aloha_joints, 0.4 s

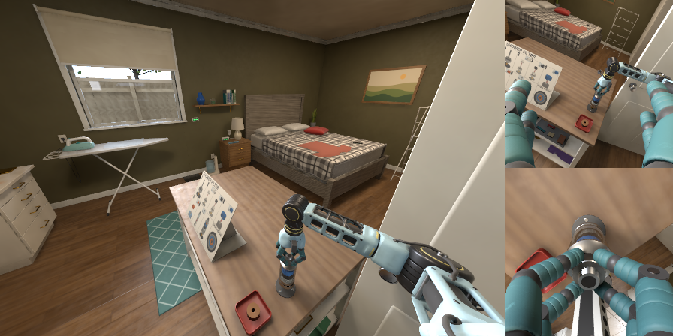R joints 38 62 -41 103 69 -96 152, 454 -338 971, 0 0 -100, -52 -86 0, 8, tips 19 -12 130, 19 12 129, -19 11 130, -19 -12 130. L joints 40 48 17 128 -70 85 -76, 379 182 1380, 41 -87 -27, -83 -48 28, 112, tips 19 66 131, 19 -66 131, -19 -66 131, -19 66 131. Torso joints 783. Base. Camera 137 -40 1517, 82 -39 -42, -43 -90 0
[0.704, 0.838, 0.300, 2.231, -1.214, 1.476, -1.333, 1.00, 0.019, 0.066, 0.131, 0.019, -0.066, 0.131, -0.019, -0.066, 0.131, -0.019, 0.066, 0.131, 0.669, 1.078, -0.708, 1.806, 1.206, -1.680, 2.648, 0.07, 0.019, -0.012, 0.130, 0.019, 0.012, 0.129, -0.019, 0.011, 0.130, -0.019, -0.012, 0.130, 0.783, 0.000, 0.000, 0.000]

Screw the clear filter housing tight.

[0.704, 0.838, 0.301, 2.232, -1.214, 1.476, -1.332, 1.00, 0.019, 0.066, 0.131, 0.019, -0.066, 0.131, -0.019, -0.066, 0.131, -0.019, 0.066, 0.131, 0.657, 1.074, -0.691, 1.805, 1.202, -1.688, 2.792, 0.00, 0.018, -0.004, 0.127, 0.020, 0.000, 0.124, -0.018, -0.003, 0.124, -0.018, 0.002, 0.123, 0.783, 0.000, 0.000, 0.000]
